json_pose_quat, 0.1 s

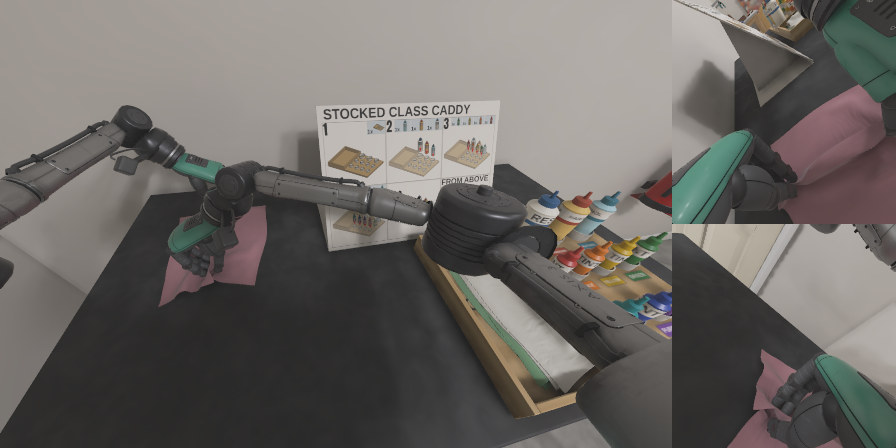R 479 194 17, 1 6 -100, -7 100 6, 9, tips 15 26 125, 21 53 126, 4 49 125, -13 48 122, -28 50 110. L 658 195 35, 1 -1 -100, -6 100 -1, 0, tips 15 -39 126, 23 -52 126, 4 -51 126, -12 -47 122, -28 -49 109. Base. Head -9 31. Camera 182 -14 401, 71 -13 -69, -15 -99 3
{"right": {"position": [0.479, 0.194, 0.017], "rotation": [0.004, -0.034, 0.999, 0.029], "gripper": 0.009, "thumb": [0.015, 0.026, 0.125], "index": [0.021, 0.053, 0.126], "middle": [0.004, 0.049, 0.125], "ring": [-0.013, 0.048, 0.122], "little": [-0.028, 0.050, 0.110]}, "left": {"position": [0.658, 0.195, 0.035], "rotation": [0.003, -0.031, 0.999, -0.007], "gripper": 0.000, "thumb": [0.015, -0.039, 0.126], "index": [0.023, -0.052, 0.126], "middle": [0.004, -0.051, 0.126], "ring": [-0.012, -0.047, 0.122], "little": [-0.028, -0.049, 0.109]}, "base": [0.000, 0.000, 0.000], "head": [-0.152, 0.549]}

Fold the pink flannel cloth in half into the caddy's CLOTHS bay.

{"right": {"position": [0.480, 0.193, 0.013], "rotation": [0.002, -0.033, 0.999, 0.033], "gripper": 0.001, "thumb": [0.015, 0.032, 0.124], "index": [0.021, 0.047, 0.125], "middle": [0.004, 0.047, 0.125], "ring": [-0.013, 0.047, 0.122]}, "left": {"position": [0.658, 0.195, 0.034], "thumb": [0.017, -0.063, 0.117], "index": [0.020, -0.040, 0.122], "middle": [0.005, -0.044, 0.122]}}
